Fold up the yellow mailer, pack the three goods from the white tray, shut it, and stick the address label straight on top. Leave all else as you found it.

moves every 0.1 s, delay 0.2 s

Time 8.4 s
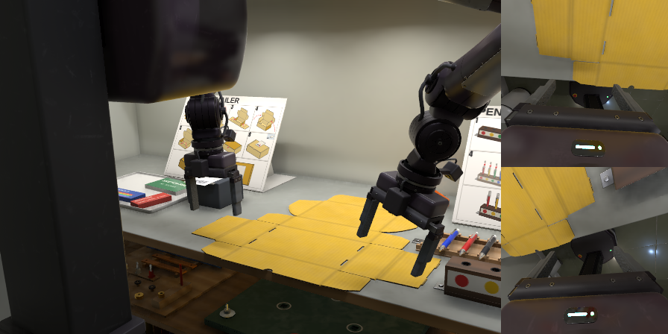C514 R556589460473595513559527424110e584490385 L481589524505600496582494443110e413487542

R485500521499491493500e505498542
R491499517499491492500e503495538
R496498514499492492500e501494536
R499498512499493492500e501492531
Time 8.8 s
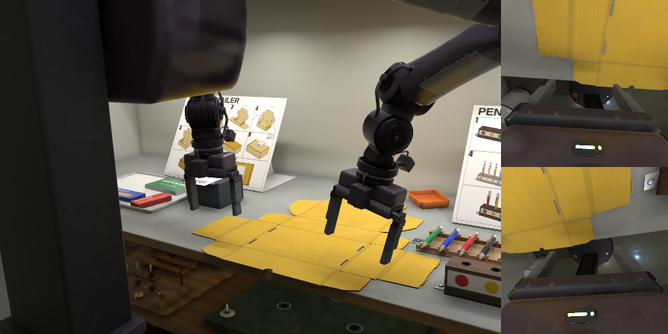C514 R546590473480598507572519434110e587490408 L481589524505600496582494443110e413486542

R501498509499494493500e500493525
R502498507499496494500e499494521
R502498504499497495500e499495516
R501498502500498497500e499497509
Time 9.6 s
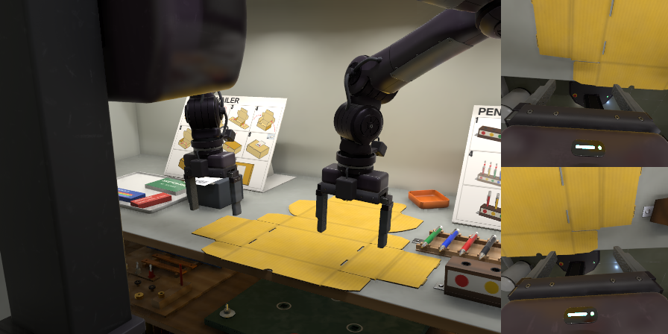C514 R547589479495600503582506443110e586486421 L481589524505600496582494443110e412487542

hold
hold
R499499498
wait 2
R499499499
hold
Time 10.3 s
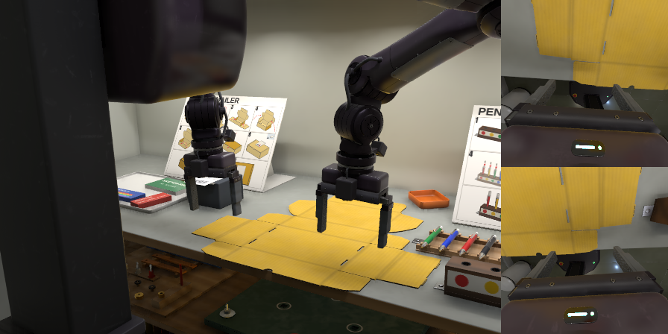C514 R547589479495600504582506443110e586486421 L481589524505600496582494443110e412486542

hold
R499504499e500505502 L499504499e502505500
R499512499e500513502 L499512499e502513500
R500519499e500520502 L499519499e501520500
R500520500e500522502 L500520500e501522500
R500517500e499519502 L500517500e501518500
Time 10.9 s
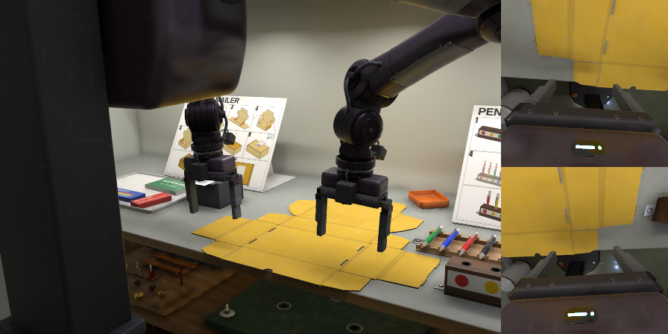C514 R546592479495600503582506443110e586489421 L480592524505600496582494443110e413489542

R499510499e499511502 L500510499e501511500
Re500503501 L499503499
hold
hold
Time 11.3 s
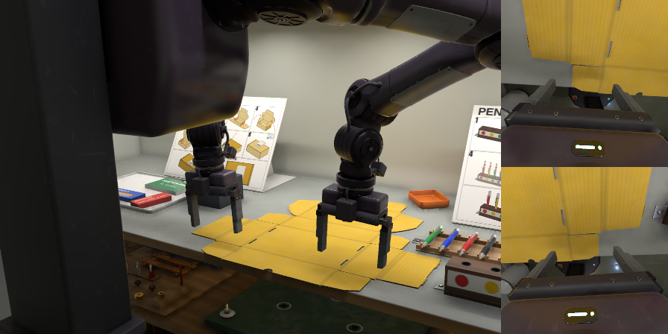C514 R546599479495600503582506443110e587496421 L481599524505600496582494443110e412497542

R500500500
hold
R499508499500500500460 L500508498500500500460
R499523497 L500523496
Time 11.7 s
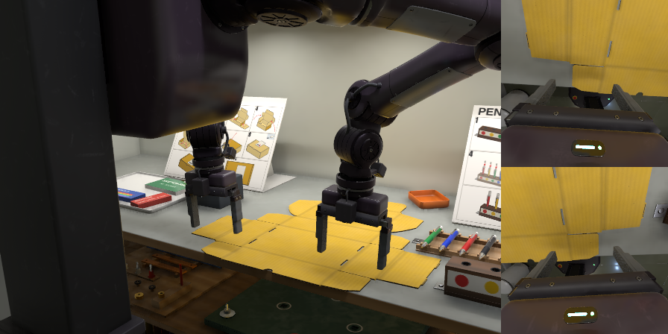C514 R547599479495600504582506443110e586496421 L481599524505600496582494443110e412497542

R499529496 L500529496
R499522497 L500522499
R499512499 L500512499
L499504499
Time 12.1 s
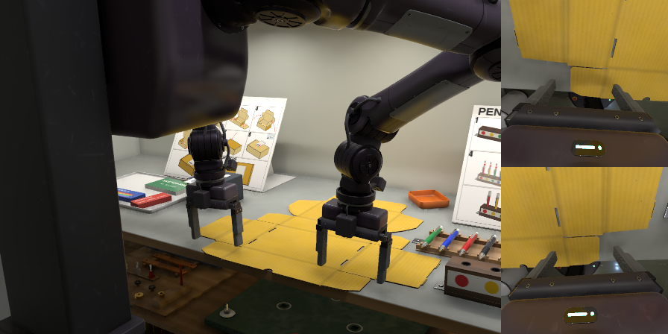C514 R546607478495600503582506443104e585500422 L481608523505600496582494443109e415501541

R497502501
hold
hold
hold
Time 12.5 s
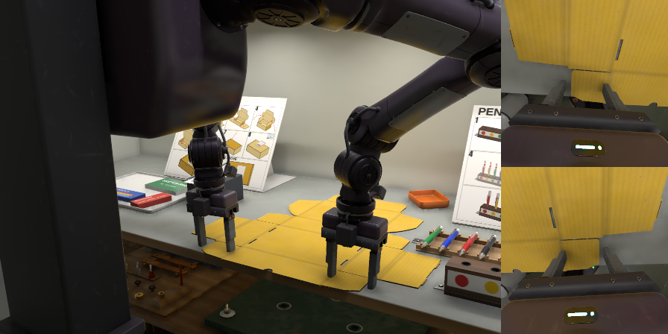C514 R547610478496600503582505443070e585502422 L480610524504600497582495443071e415502541

hold
R494500503 L506500494
R491499506 L509499492
R493497505 L507497494
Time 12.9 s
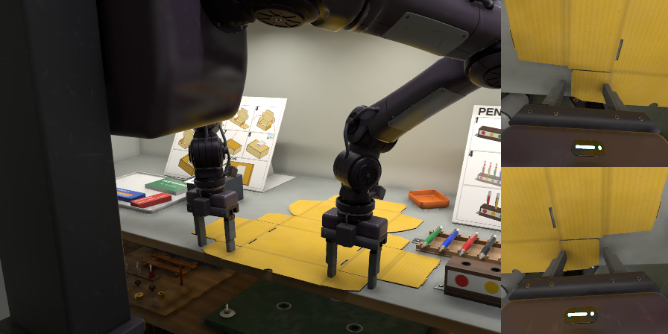C514 R547610478496600503582505443070e584502423 L480610524503600498582496443071e416502541

R496495502 L503495496
R495492502 L503492497
R495490502501500501500 L503490497e502494502
R495488502 L504489496
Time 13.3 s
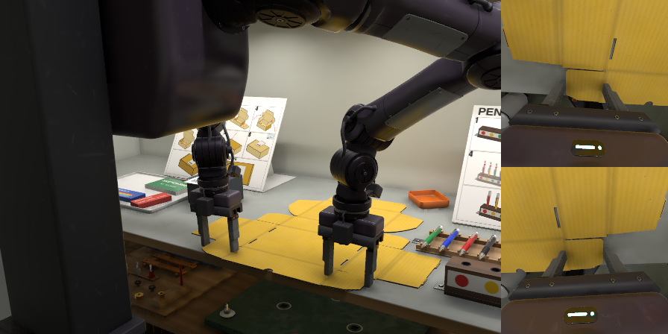C514 R545609479496600503582505443071e584502424 L482609523504600497582495443071e417503541

R494487503 L505487495
R493486505 L506485494
R491484506 L508484493
R489484507e500494507 L510484492
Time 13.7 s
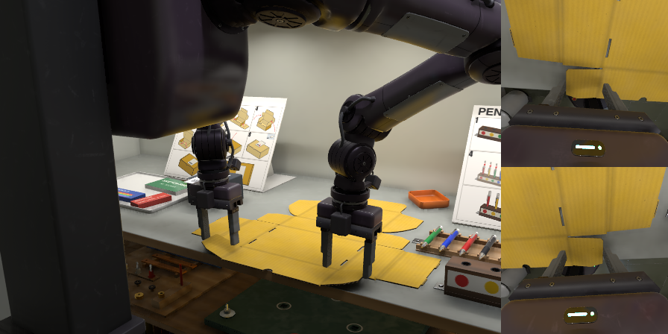C514 R545605479496600502582504443071e585501424 L483605522504600497582495443071e417501541

R488485508e500493509 L511485491
R487487509 L512487490
R489491507502500502500 L510490492
R504503496504500505500 L496502503496501495500
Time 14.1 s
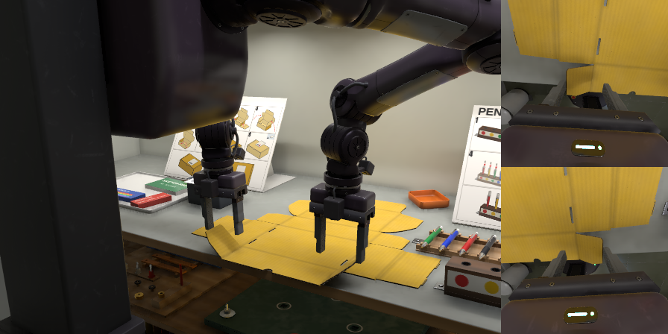C514 R541597482497600502582504443071e585497427 L486597520503600497582496443071e420498542

R518516485506500508500 L481516514494500491500
R517525486508500509500 L482526513493500490500
R506526493508500510500 L491527505493500490500e476506494
R496516501508500510500 L501516497492500489500
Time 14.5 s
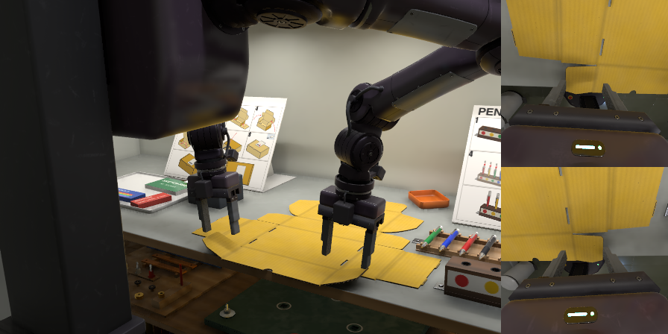C514 R546603479487599509581516443070e587499415 L482603523513599490581484444070e408499540

R492501506508500510500 L508500494493500489500
R490485507506500507500 L510485492495500493500
R488475508503500504500 L511475490497500496500
R482476512 L516476486
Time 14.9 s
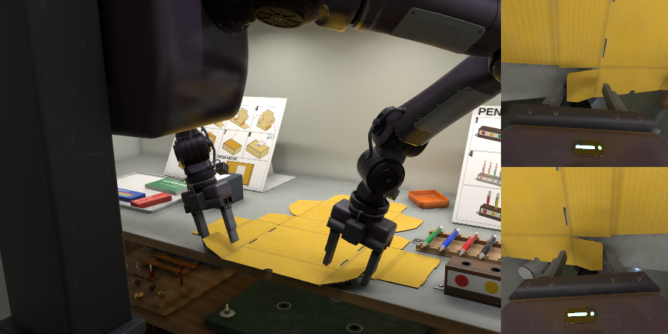C514 R544606480474595518578531445070e587500410 L484606522526595482578468446070e402500539

R478483516e500498519 L520483483
R474489519502500503500e499501520 L526489480498500498500
R473494520505500505500 L527494479496500495500
R473504518507500508500 L525503480493500491500e509509499
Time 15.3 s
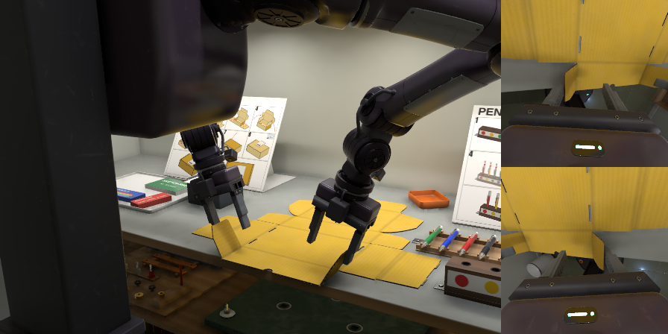C514 R534596487471593521576536446070e587498414 L493597515529593479576464446070e406500540

R476511516508500511500 L521510482492500489500
R484515510510499513500 L514514488490500487500
R491514505511500514500 L507515493489500486500
R497509501507500509500 L502509498494500491500
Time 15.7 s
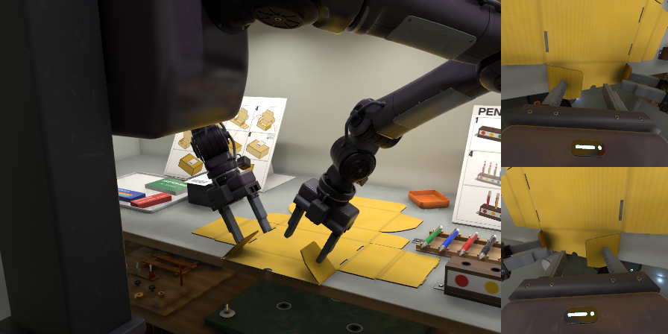C514 R524600493456585530570553452070e585505414 L503600508543585469569447452070e408505538

R500501499502500502500 L499500499499500498500
R502487498496500495500 L497488501504500505500
R507473496491500489500 L494474505508500511500
R515468493489500485500e507476514 L490468513511500514500
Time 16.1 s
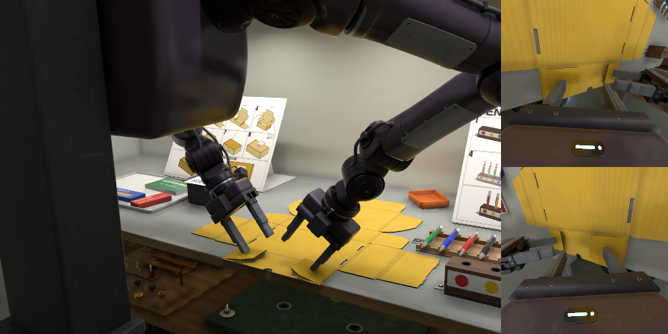C514 R524600493452581533567558453070e585505412 L503600508547582467567442453070e405506538

R523471492489500485500e506475516 L486471520511500514500
R532478497490500487500 L489478530510500513500
R538486506492500489500 L495486538508500511500
R540496517494500492500 L506495544506500508500e524489505
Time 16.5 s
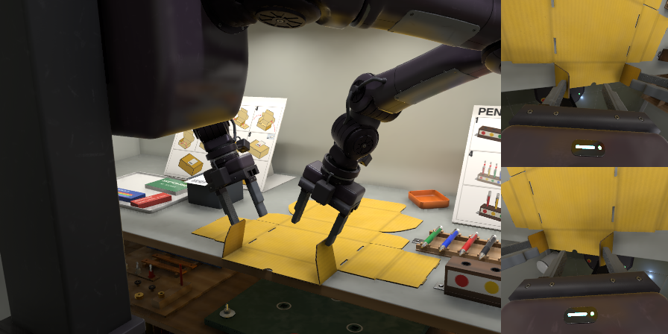C514 R534588492471593521577536447070e587496417 L498589516530593479576464446070e409497541

R541502525495500495500 L514502547504500506500e529492504
R541504529496500496500 L517505547504500505500e531495502
R540505529497500495500 L517505546504500504500e532497500
R539504528498500495500 L516504546504500504500e533498498
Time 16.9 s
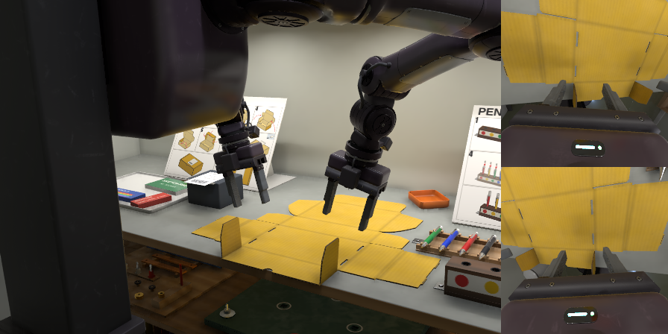C514 R551589503479597513579525444070e585493428 L503589537520597485579475445070e420493543

R539505528497500496500 L516504546504500504500e538499496
R540506528497500496500 L517506545503500504500e542500492
R538510526497500495500 L516511543504500504500e547503488
R528525516496500493500 L509525531505500506500
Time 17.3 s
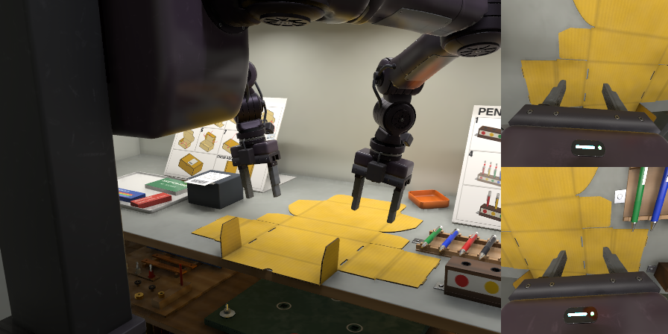C514 R566591515485598510581518444070e581492438 L509591555514598489581482443070e431493543

R515536505495500492500 L501536516506500507500
R505525499497500494500 L497525505505500504500
R500507498 L497507500
R499500497 L497500499
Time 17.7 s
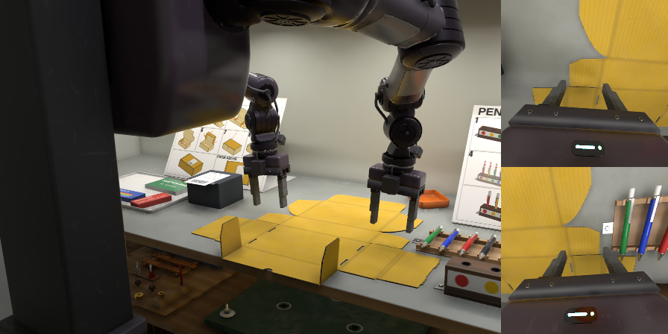C514 R577603522494600503582507443070e569498454 L512603567505600495581493442070e450498537

hold
hold
hold
hold
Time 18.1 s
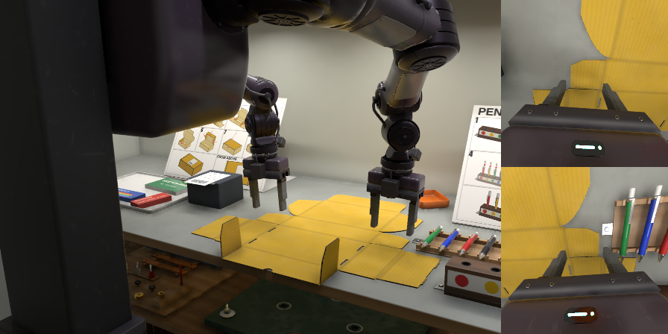C514 R577603522495600503582506443070e569498454 L512603567505600496582494442070e451498537

hold
R499499497
L499499497
L499499498
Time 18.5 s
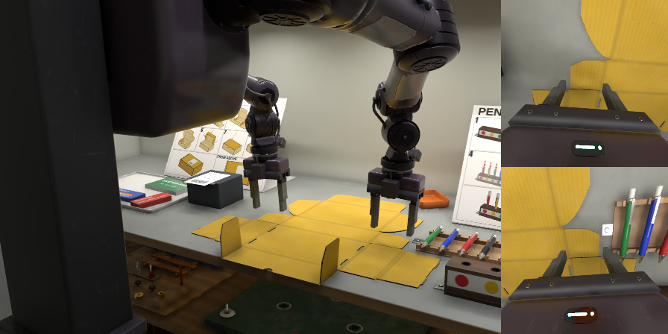C514 R577603522495600503582506443070e569498454 L512603567505600496582494443070e450498537

hold
hold
R499509500 L499509500
R500518501 L500518501
R500517500 L500516500
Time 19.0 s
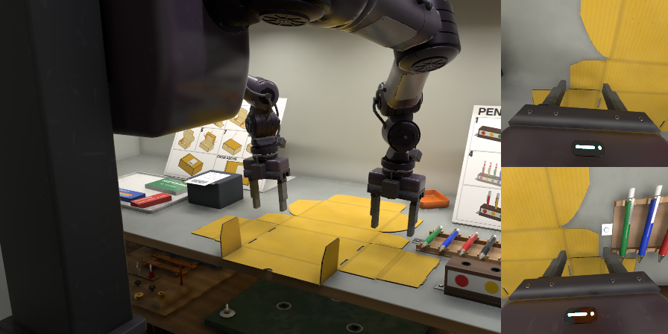C514 R577603522495600503582506443070e569498454 L512603567505600496582494443070e451498537

R499509500 L500509499
R495503501 L502503496
R491499502 L505500492
R492498502 L504498493
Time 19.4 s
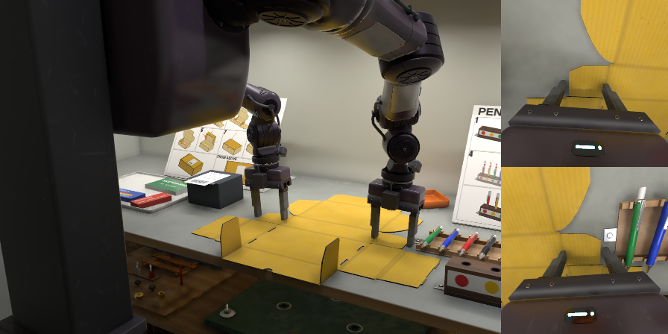C514 R578610523495600503582506443070e564503457 L512610568505600496582493443070e455503533

R495496501 L502496495
R495492501 L502493496
R494490501 L502490495
R493488501 L503488494
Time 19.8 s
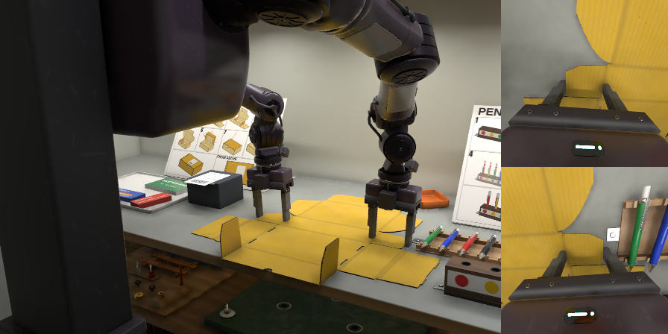C514 R576610523496600503582505443071e563503458 L513610567504600497582495443071e456503533

R493486502501500501500 L504486493
R492485504 L506485493499500499500
R490485505 L507484492
R488484506 L509484490
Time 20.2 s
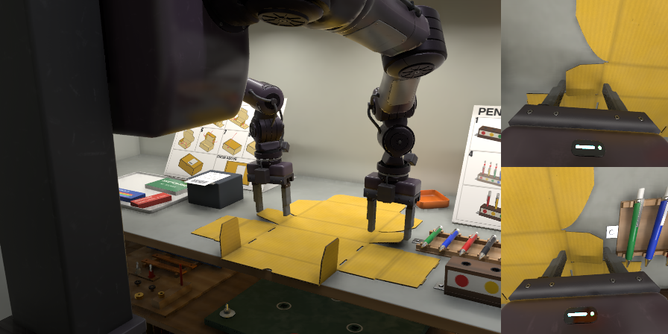C514 R576605524496600503582505443071e566499457 L514605567504600497582495443071e454499535

R487485507 L510485489
R486487508e496493508 L512487488
R487490506 L510490490e507495497
R502502495504500505500 L495502501496500495500e492500504
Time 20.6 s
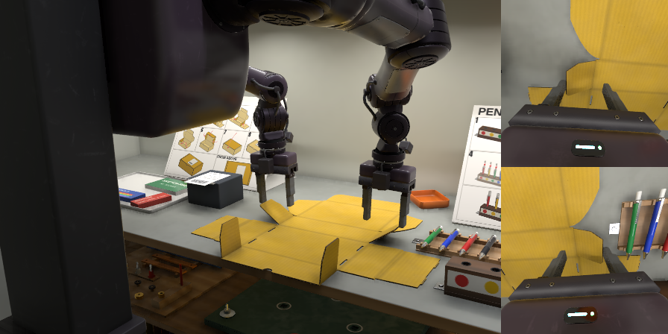C514 R573599525497600503582504442071e566497457 L516599565504600497582495443071e454497536

R518517484506500509500 L480517513494500492500
R517527484507500510500 L481527512493500490500
R506526493508500509500 L492526505493500490500
R496515500508500510500 L501515496492500490500
